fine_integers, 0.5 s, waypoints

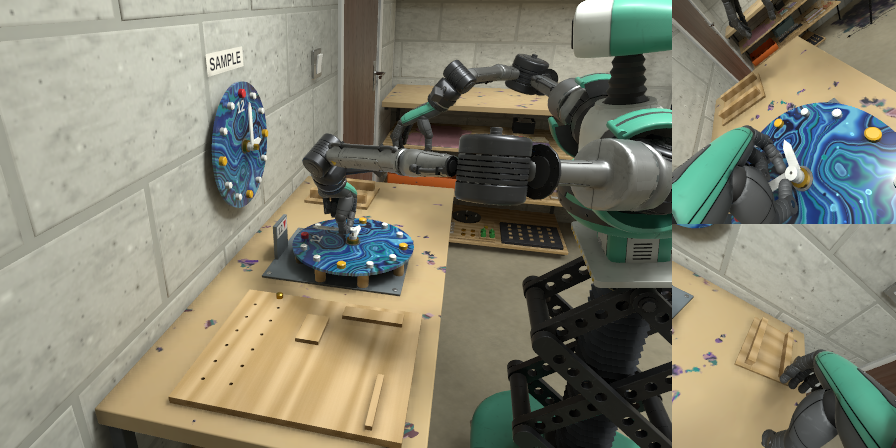R 470 -214 155, -1 0 -100, 96 -27 -1, 60, tips 15 9 124, 21 84 126, 4 85 125, -12 85 121, -28 87 109. L 564 116 66, -5 4 -100, -2 100 4, 2, tips 18 -35 106, 19 -58 107, 7 -45 63, -10 -43 56, -22 -41 51. Base. Camera 349 1050 528, 23 -88 -42, -97 -25 0
46969,-21399,15515,-24974,-18958,167,6030,1485,910,12423,2058,8416,12582,383,8463,12549,-1243,8513,12132,-2772,8695,10934,56399,11565,6573,365,-30862,-616,160,1757,-3485,10647,1891,-5752,10745,665,-4539,6266,-992,-4287,5602,-2168,-4148,5128,0,0,0

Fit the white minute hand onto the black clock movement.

46969,-21407,15513,-24975,-18958,167,5999,1486,901,12429,2053,8400,12583,388,8469,12545,-1278,8524,12168,-2704,8729,10939,56460,11552,6196,361,-30859,-614,40,1796,-4164,10325,1983,-5162,10431,669,-4458,6332,-1004,-4315,5580,-2117,-4109,5153,9,-7,-1
